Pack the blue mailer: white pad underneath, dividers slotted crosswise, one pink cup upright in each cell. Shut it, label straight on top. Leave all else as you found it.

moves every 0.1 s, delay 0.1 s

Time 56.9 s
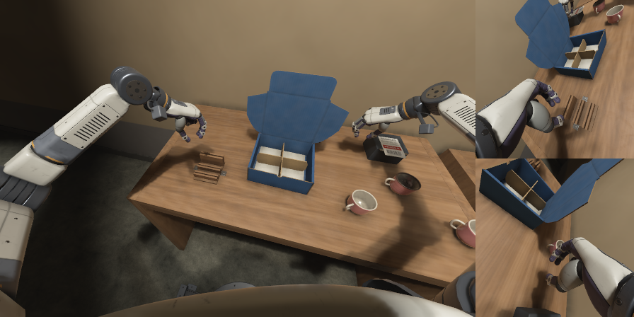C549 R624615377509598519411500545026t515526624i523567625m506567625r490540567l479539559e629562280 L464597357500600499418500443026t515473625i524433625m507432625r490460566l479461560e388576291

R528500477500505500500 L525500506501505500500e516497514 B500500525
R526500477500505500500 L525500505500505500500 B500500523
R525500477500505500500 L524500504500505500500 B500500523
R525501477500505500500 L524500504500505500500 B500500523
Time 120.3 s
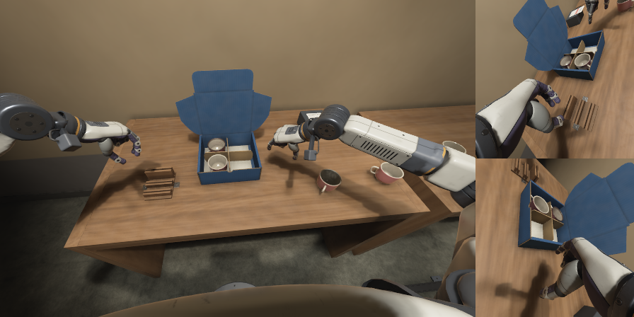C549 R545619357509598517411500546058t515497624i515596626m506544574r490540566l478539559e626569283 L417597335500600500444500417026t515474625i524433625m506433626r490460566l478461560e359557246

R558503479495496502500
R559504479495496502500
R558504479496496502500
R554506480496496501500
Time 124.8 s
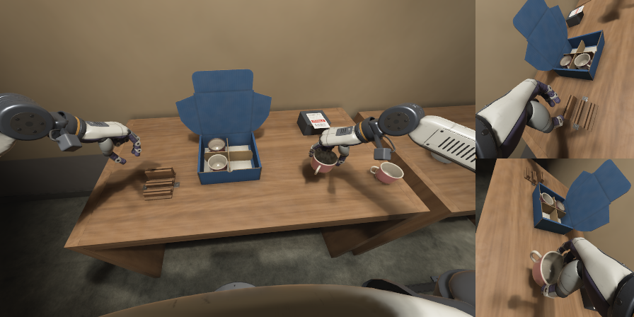C549 R564611347507600507412503548048t515503624i515588626m506544564r490541557l478541552e632563273 L417597335500600500444500417026t515474625i524433625m506433626r490460566l478461560e359557246

R434499516500504499500
R435500516500504500500r499501499
R434502516501504501500e462517548
R435502515501503502500e459513545
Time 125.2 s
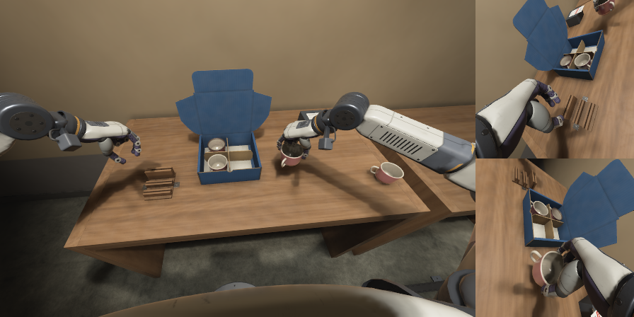C549 R537611354509599506415504553048t515503624i515588626m506545563r490542556l478541551e618571294 L417597335500600500444500417026t515474625i524433625m506433626r490460566l478461560e359557246

R436502514501502502500e458512540
R438502513501502503500e455512536
R447503511e461509528
R463502508
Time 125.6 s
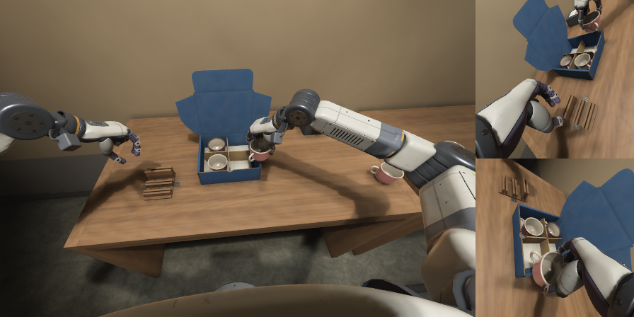C549 R512612360506600507417501555048t515503624i515588626m506545563r490542556l478541551e601576309 L417597335500600500444500417026t515474625i524433625m506433626r490460566l478461560e359557246

R479501505500501501500
hold
R499500499
hold
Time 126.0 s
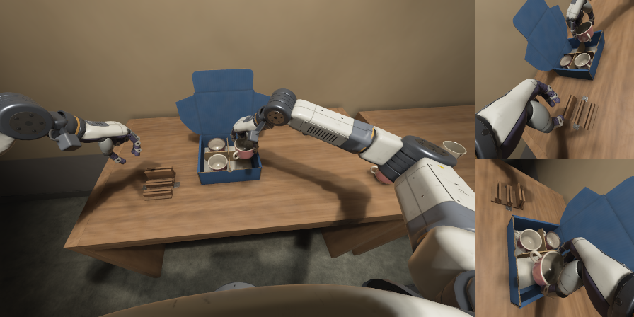C549 R504613361505600507417501556048t515503624i515588626m506545563r490542556l478541551e596576312 L417597335500600500444500417026t515474625i524433625m506433626r490460566l478461560e359557246

R500499500
R500501500
R500508499
R500517497500499500500
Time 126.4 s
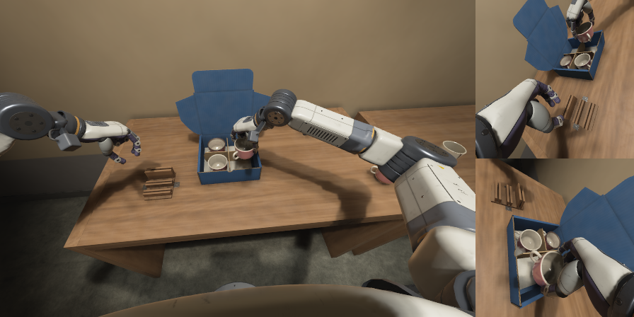C549 R504614361505600507417500556048t515503624i515588626m506545563r490542556l478541551e596577311 L417597335500600500444500417026t515474625i524433625m506433626r490460566l478461560e359557246

R501528498
R501536499
R500538500
R499532500
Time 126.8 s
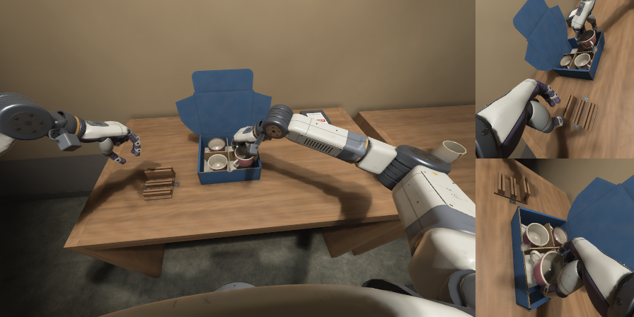C549 R504627361505600507417500556048t515503624i515588626m506545563r490542556l478541551e596583309 L417597335500600500444500417026t515474625i524433625m506433626r490460566l478461560e359557246

R500523500
R500516499
R500507500
R500502500
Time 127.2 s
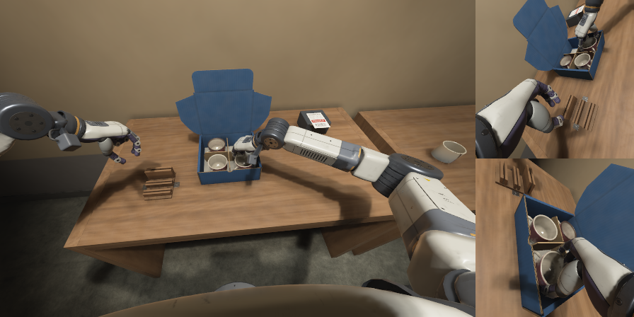C549 R504635361505600507417500556048t515503624i515588626m506545563r490542556l478541551e596586308 L417597335500600500444500417026t515474625i524433625m506433626r490460566l478461560e359557246

hold
hold
Rt501508500i500492500
Rt500501500i500499500
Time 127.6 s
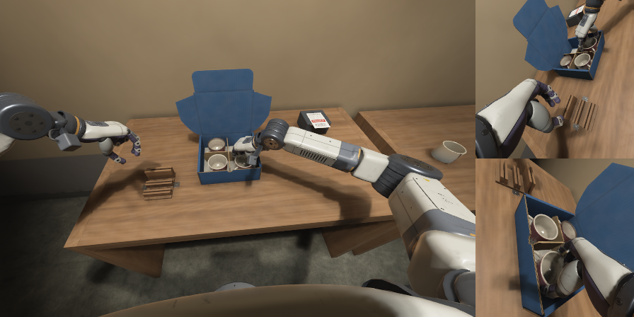C549 R504635361505600507417500556049t515503624i515588626m506545563r490542556l478541551e596586308 L417597335500600500444500417026t515474625i524433625m506433626r490460566l478461560e359557246

Rt500498500i500502500
Rt500496500i500504500
Rt500494500i500507500m500499503r500499502l500499502
Rt500496500m500500506r501497503l500499504
